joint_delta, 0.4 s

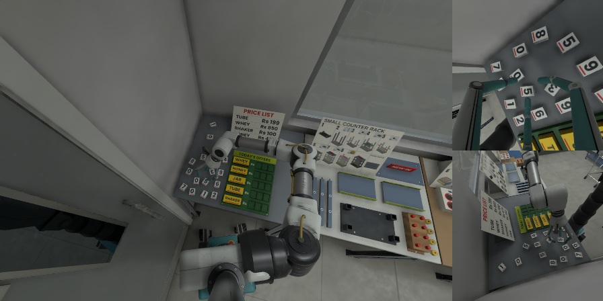R joints 69 30 -94 90 -94 59 -41, 458 66 63, -6 38 -92, 13 -91 -39, 52, tips 0 -32 200, 28 16 200, -28 16 200. Torso joints 449. Base. Camera 44 -14 1154, 45 -5 -89, -12 -99 0

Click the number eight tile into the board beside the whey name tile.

R459456543446344345858499t500500500i500499500m500499499 B500500500
